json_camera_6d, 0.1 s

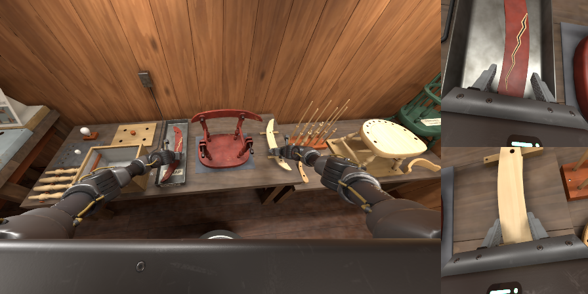R 365 21 989, -9 -4 99, 99 -12 9, 52. L -288 46 973, 3 -5 100, 100 4 -3, 72. Base. Camera 826, 0 -59 -81
{"right": {"position": [0.365, 0.021, 0.989], "rotation": [-0.119, -0.992, -0.049, 0.989, -0.123, 0.088], "gripper": 0.052}, "left": {"position": [-0.288, 0.046, 0.973], "rotation": [0.036, -0.998, -0.049, 0.999, 0.038, -0.030], "gripper": 0.072}, "base": [0.000, 0.000, 0.000]}

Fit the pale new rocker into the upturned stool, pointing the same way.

{"right": {"position": [0.364, 0.021, 0.989], "rotation": [-0.119, -0.992, -0.048, 0.989, -0.123, 0.087], "gripper": 0.013}, "left": {"position": [-0.289, 0.046, 0.972], "rotation": [0.037, -0.998, -0.050, 0.999, 0.039, -0.030], "gripper": 0.072}, "base": [0.000, 0.000, 0.000]}
